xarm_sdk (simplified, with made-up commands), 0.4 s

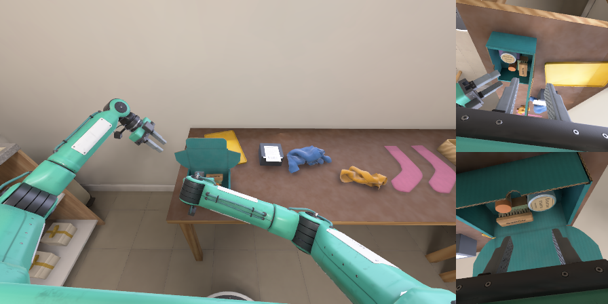R 580 140 127, 70 3 -71, -4 100 0, 61. L 678 328 228, 1 -57 -82, 100 1 0, 40. Base. Head 3 44. Camera 138 8 742, 71 4 -70, 6 -100 0
right.set_servo_cartesian([580.3, 140.2, 127.4, 179.7, 44.7, -177.8])
right.set_gripper_position(472)
left.set_servo_cartesian([678.4, 328.4, 228.3, 179.8, 34.9, 90.7])
left.set_gripper_position(312)
base.move(0.0, 0.0, 0.0)
head.move(3.3, 44.4)

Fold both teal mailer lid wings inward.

right.set_servo_cartesian([585.3, 126.4, 139.2, 180.4, 44.2, -171.3])
right.set_gripper_position(310)
left.set_servo_cartesian([678.5, 328.4, 228.3, 179.8, 34.8, 90.7])
